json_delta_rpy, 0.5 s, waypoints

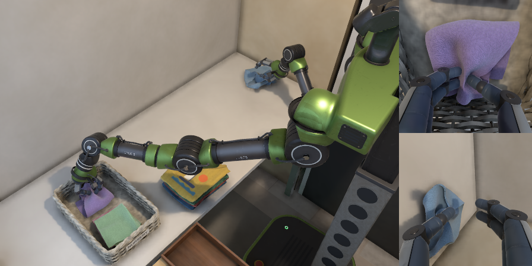R 585 -397 932, 86 -7 -51, 51 -4 86, 33, tips 0 -26 146, 12 24 147, -12 24 147. L 712 580 855, -1 -3 -100, 24 97 -3, 7, tips 0 10 141, 12 -14 145, -12 -14 145. Base. Camera -140 978 2050, 44 -54 -72, -77 -64 1

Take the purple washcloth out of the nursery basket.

{"right": {"position": {"x": 0.3, "y": 0.4, "z": 0.0}, "thumb": {"thumb_x": 0.0, "thumb_y": -0.1, "thumb_z": 0.0}, "index": {"index_x": 0.0, "index_y": 0.1, "index_z": -0.1}, "middle": {"middle_x": 0.0, "middle_y": 0.1, "middle_z": -0.1}}, "left": {"position": {"x": -4.9, "y": 0.8, "z": 21.3}, "rotation": {"roll": 0.1, "pitch": 0.0, "yaw": 0.0}, "grip": 0.00, "thumb": {"thumb_x": 0.0, "thumb_y": -21.0, "thumb_z": -12.0}, "index": {"index_x": 0.0, "index_y": 20.6, "index_z": -9.2}, "middle": {"middle_x": 0.0, "middle_y": 20.9, "middle_z": -9.1}}, "base": {"forward": 0.0, "left": -0.1, "turn_left": 0.0}}
